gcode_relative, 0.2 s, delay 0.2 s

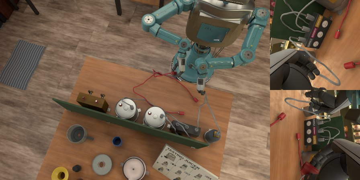R 514 -196 1003, 32 -44 -84, 82 58 0, 17, tips 17 30 124, 22 63 125, 8 63 126. L 561 26 981, -17 44 -88, -98 -4 17, 31, tips 15 -24 124, 21 -70 125, 4 -70 125. Base. Camera 1154 -220 2409, -30 -14 -94, -29 96 -5

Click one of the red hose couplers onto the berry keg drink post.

T1 G91 G1 X0.0 Y0.0 Z0.0 A0.0 B0.0 C0.0 S2.5
T2 G91 G1 X11.0 Y-3.2 Z-25.0 A-4.8 B-2.9 C-5.1 S30.9
